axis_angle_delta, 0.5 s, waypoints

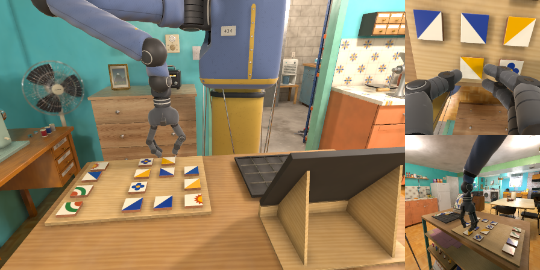R 508 -264 917, 0 1 -100, 24 -97 -1, 37, tips 0 -31 177, 15 29 178, -15 29 178. Camera 1231 0 1296, -91 -15 -39, -16 99 -2

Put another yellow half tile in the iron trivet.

position: 0.1 0.0 -2.5; rotation: -0.99 -0.02 0.15 0.2; gripper: 3.8; thumb: 0.0 -0.1 0.1; index: 0.0 0.0 0.0; middle: 0.0 0.0 0.0
